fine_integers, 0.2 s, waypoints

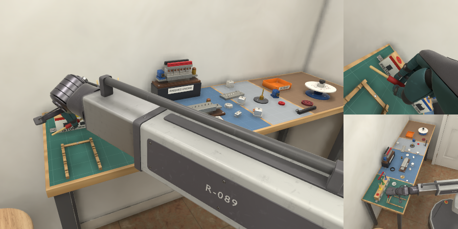R 656 451 80, 32 -8 -94, 86 43 26, 8, tips 15 36 122, 24 59 122, 6 59 123, -8 29 66, -17 31 57. Base. Camera -29 282 475, 86 -18 -48, -18 -98 4
65626,45057,8013,15130,23752,1487,785,1477,3608,12170,2374,5882,12214,613,5903,12289,-781,2852,6604,-1670,3060,5745,0,0,0

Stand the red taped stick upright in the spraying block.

67120,46081,9609,12158,22601,560,0,1584,4525,11862,2265,5542,12065,580,5512,12106,-786,2869,6357,-1571,3067,5733,-4,-96,-2
